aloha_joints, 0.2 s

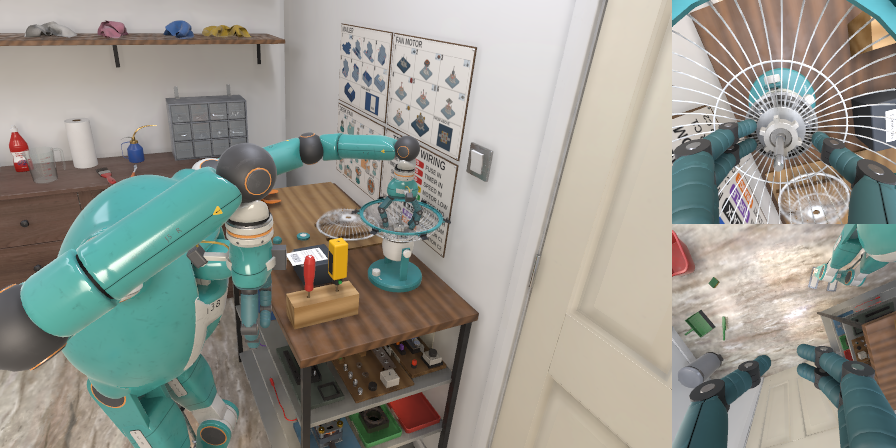R joints 115 96 -63 105 119 -116 -59, 362 -360 387, 0 -1 -100, -20 98 -1, 28, tips 0 -23 146, 12 22 147, -12 22 146. L joints 90 74 -63 69 -86 98 -151, 550 424 197, -1 1 -100, -97 -23 0, 60, tips 0 39 146, 12 -38 147, -12 -38 147. Torso joints 463. Base. Camera 548 -871 821, -13 89 -44, 99 16 3
[1.563, 1.291, -1.106, 1.213, -1.507, 1.708, -2.628, 0.48, 0.000, 0.039, 0.146, 0.012, -0.038, 0.147, -0.012, -0.038, 0.147, 1.999, 1.677, -1.101, 1.826, 2.073, -2.022, -1.030, 0.22, 0.000, -0.023, 0.146, 0.012, 0.022, 0.147, -0.012, 0.022, 0.146, 0.463, 0.000, 0.000, 0.000]

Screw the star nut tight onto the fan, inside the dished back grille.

[1.565, 1.291, -1.107, 1.219, -1.508, 1.703, -2.152, 0.48, 0.000, 0.039, 0.146, 0.012, -0.038, 0.147, -0.012, -0.039, 0.147, 2.001, 1.677, -1.099, 1.826, 2.074, -2.023, -1.029, 0.22, 0.000, -0.023, 0.146, 0.012, 0.023, 0.147, -0.012, 0.022, 0.146, 0.463, 0.000, 0.000, 0.000]
